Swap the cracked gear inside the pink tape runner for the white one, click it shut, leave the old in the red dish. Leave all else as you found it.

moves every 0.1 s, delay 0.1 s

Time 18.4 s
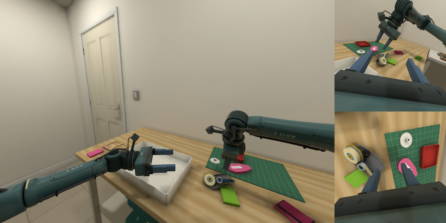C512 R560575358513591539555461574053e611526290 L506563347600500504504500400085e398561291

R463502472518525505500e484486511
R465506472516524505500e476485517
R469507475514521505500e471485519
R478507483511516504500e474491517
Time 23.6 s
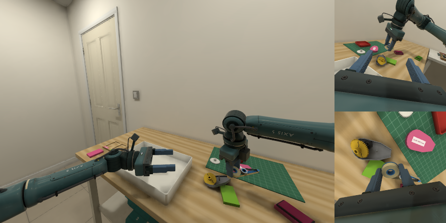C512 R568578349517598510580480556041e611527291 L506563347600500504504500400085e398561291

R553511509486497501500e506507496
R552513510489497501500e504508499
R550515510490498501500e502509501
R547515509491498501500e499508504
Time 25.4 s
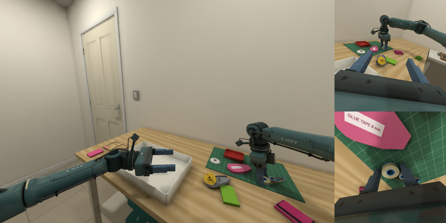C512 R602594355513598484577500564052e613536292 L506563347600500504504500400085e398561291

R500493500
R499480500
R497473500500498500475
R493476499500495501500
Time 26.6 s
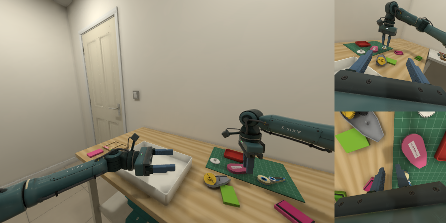C512 R580579353504600498527501596027e614531289 L506563347600500504504500400085e398561291

R459496495504471507500
R453497494504471507500
R447498492504471508500
R445501492503471508500e488497512
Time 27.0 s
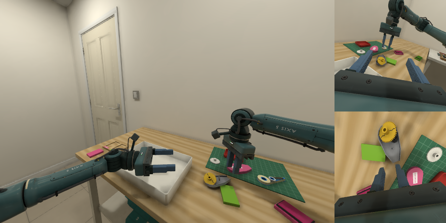C512 R562577351494600503485496599027e612531291 L506563347600500504504500400085e398561291

R449502492503473507500
R455503493503476506500
R467503495503482505500
R482503498501489503500
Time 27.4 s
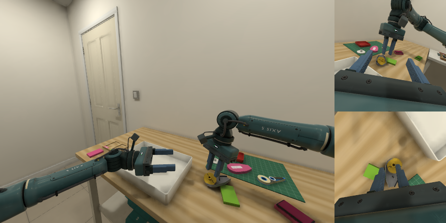C512 R541578347483598503449488585027e606531297 L506563347600500504504500400085e398561291

R493503500500495502500
R498505501
R500508502
R503511504
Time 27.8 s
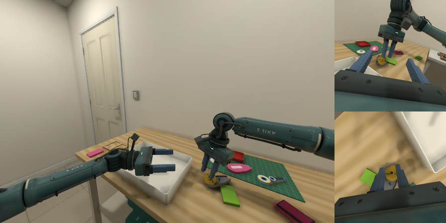C512 R539580348481598502445487583027e606532298 L506563347600500504504500400085e398561291

R504511504
hold
hold
hold
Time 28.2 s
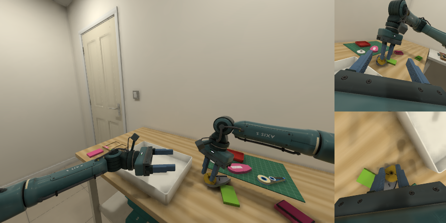C512 R540583349481598502445487583027e606533298 L506563347600500504504500400085e398561291

R502505501503499500500
R505510503505498500500
R506512504
R505510504
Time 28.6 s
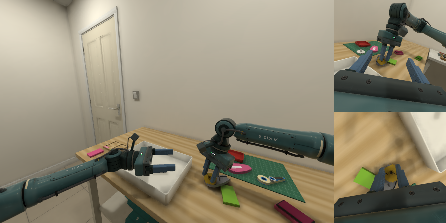C512 R541586350481598506444484581027e607534297 L506563347600500504504500400085e398561291

R503507504
R502504502
hold
hold
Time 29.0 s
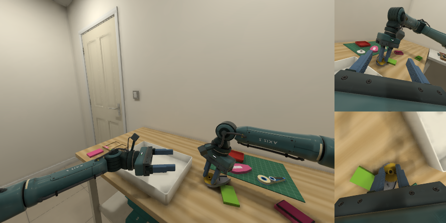C512 R542588351481598506444484581027e608536297 L506563347600500504504500400085e398561291

R500500500500500500483
hold
hold
hold
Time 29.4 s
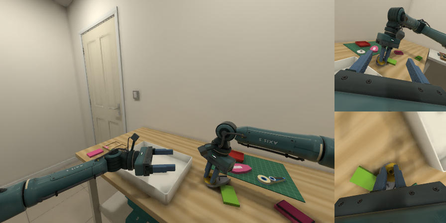C512 R542588351481598506444484581014e608536297 L506563347600500504504500400085e398561291

hold
R500497501
R500495501
R500492502
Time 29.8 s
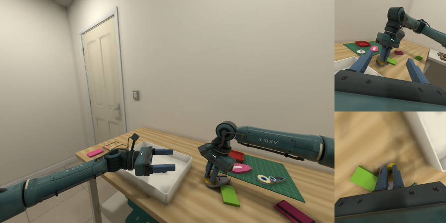C512 R542588351481598506444484581013e608536297 L506563347600500504504500400085e398561291

R500490502
R500487503e497490500
R500486503e497491500
R500490502
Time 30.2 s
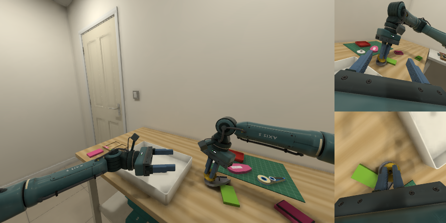C512 R542583352481598506444484581013e607534297 L506563347600500504504500400085e398561291

hold
hold
hold
R500490501500501500500
R502481502500503501500
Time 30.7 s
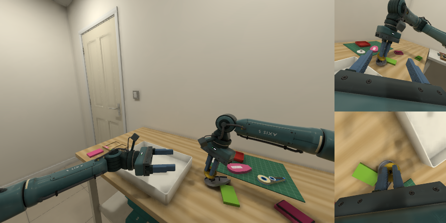C512 R542581352481598506444484581013e607532297 L506563347600500504504500400085e398561291

R507476507500506503500
R515479513500510504500
R526483524499517507500
R536487533499524510500
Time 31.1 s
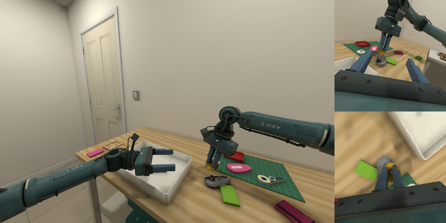C512 R545573355478597508451482585013e607531296 L506563347600500504504500400085e398561291

R541493537499528513500
R539498535499529513500
R537500534499529513500
R535500533499529513500e504504497
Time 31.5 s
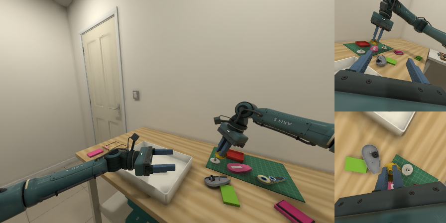C512 R561570369466593517490479597013e611534294 L506563347600500504504500400085e398561291

R536501533499529513500
R536501533499529512500
R536503533499529512500
R537504534500529512500
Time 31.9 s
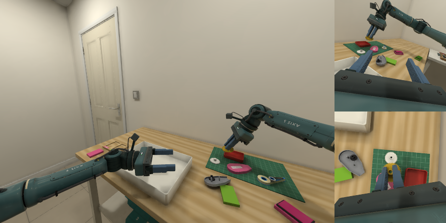C512 R576570382459586530534483593013e611536293 L506563347600500504504500400085e398561291

R540509536500529513500
R541516536499528512500
R532524529499523510500
R522529520500517507500
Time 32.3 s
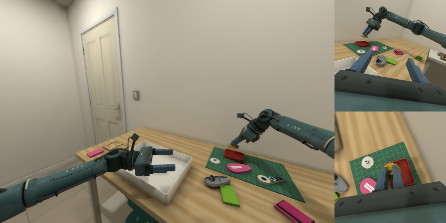C512 R592574397460579546570494571013e608540298 L506563347600500504504500400085e398561291

R511526510500510504500
R504519504500505502500
R500509501
hold
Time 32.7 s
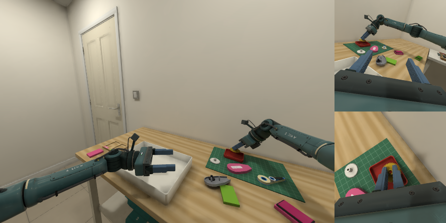C512 R598584402463577552582500558013e607545300 L506563347600500504504500400085e398561291

R500500500
hold
R499500499
R495500495
R493501492
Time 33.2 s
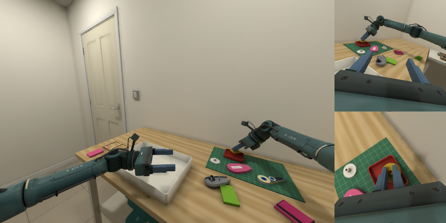C512 R598585402463577552582500558013e608545299 L506563347600500504504500400085e398561291

R494505493
R498510497
R499512500
R500511500
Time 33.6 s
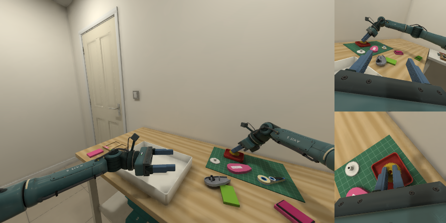C512 R596588400463577552582500558013e610546297 L506563347600500504504500400085e398561291

R500507500
R500505500500500500508
hold
R500501500
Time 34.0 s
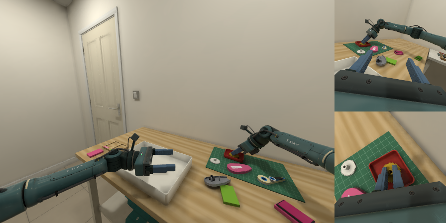C512 R596590400463577552582500558014e610547297 L506563347600500504504500400085e398561291

hold
R500498500
R500489500
R499477499500499499540e499487500
R495468495498494497540
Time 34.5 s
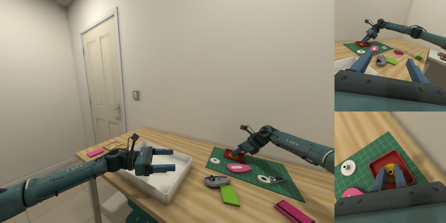C512 R596588400463577552582500558021e610545297 L506563347600500504504500400085e398561291

R489467489496489495540
R479474479493483492532
R471483470491479489500
R465493465489475488500
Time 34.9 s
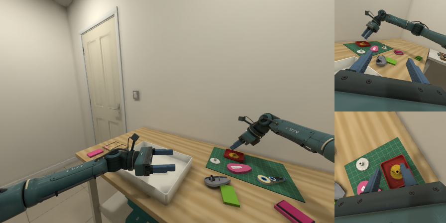C512 R590576394461583540570498572056e608538297 L506563347600500504504500400085e398561291

R464499463488473487500
R466503463488472486500
R467503463488472486500
R467504463488472487500
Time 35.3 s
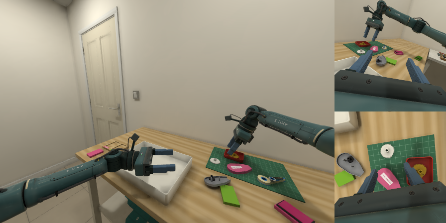C512 R577575380467593515542500591066e606535299 L506563347600500504504500400085e398561291

R467504464488472487500e484489509
R466507463488472487500e483489509
R466511463489473487500
R473518470491479490500
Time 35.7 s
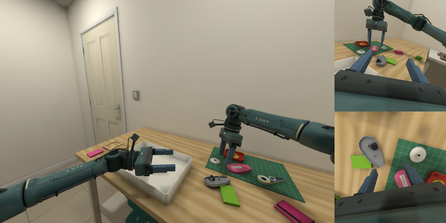C512 R563577365485598489504512599066e599530303 L506563347600500504504500400085e398561291

R483523480493485493500
R492523490496492496500
R497518496498496498500
R499510499
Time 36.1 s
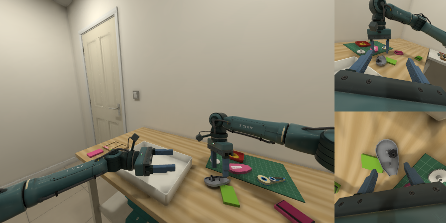C512 R555585356501597478483522596066e595532306 L506563347600500504504500400085e398561291

hold
hold
hold
R500504499500500501500
R499508498500501502500
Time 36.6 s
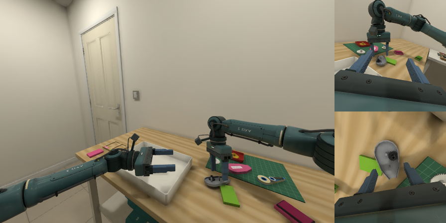C512 R555588356501597477482523596066e595533306 L506563347600500504504500400085e398561291

R499511497
R500510497
R501508497
R500506498
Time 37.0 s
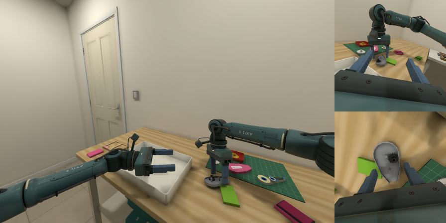C512 R555592355500597477482523596066e597535306 L506563347600500504504500400085e398561291

hold
hold
hold
R500500500500500500460
R500500500500500500460
